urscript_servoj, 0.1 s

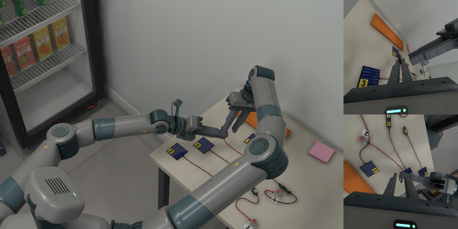R joints -34 126 23 74 140 -87 -13, 569 -537 120, -5 29 -96, -18 94 29, 27. L joints 86 -22 -86 59 -88 24 62, 571 -517 79, 10 -93 -37, -30 -38 88, 8. Torso joints 524. Camera -532 -294 1451, 66 -2 -75, 1 -100 3
servoj([-0.5938, 2.2039, 0.3949, 1.2838, 2.4397, -1.5186, -0.2262]) # right
rq_move(201) # right
servoj([1.5041, -0.3767, -1.5069, 1.0335, -1.5294, 0.4196, 1.0755]) # left
rq_move(239) # left
set_torso([0.524])

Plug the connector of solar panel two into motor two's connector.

servoj([-0.5631, 2.2344, 0.3542, 1.3636, 2.3352, -1.5895, -0.2935]) # right
servoj([1.4594, -0.3727, -1.4669, 1.0271, -1.5006, 0.4220, 0.7687]) # left
rq_move(255) # left
